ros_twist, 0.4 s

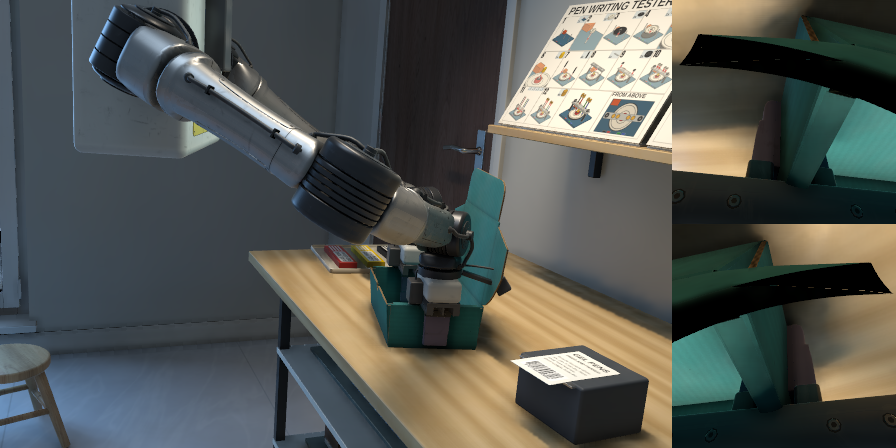R 496 -143 22, 0 -1 -100, 9 -100 1, 9. L 474 76 22, 0 0 -100, 10 -100 0, 9. Base. Camera 336 -1218 422, -1 98 -21, 100 2 6

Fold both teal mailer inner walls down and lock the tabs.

right_twist: {linear: {x: 0.000, y: 0.000, z: 0.013}, angular: {x: 0.02, y: -0.01, z: 0.00}}
right_gripper: {position: 0.034}
left_twist: {linear: {x: 0.000, y: -0.002, z: 0.014}, angular: {x: 0.01, y: 0.00, z: 0.00}}
left_gripper: {position: 0.034}
cmd_vel: {linear: {x: 0.000, y: 0.000}, angular: {z: 0.000}}
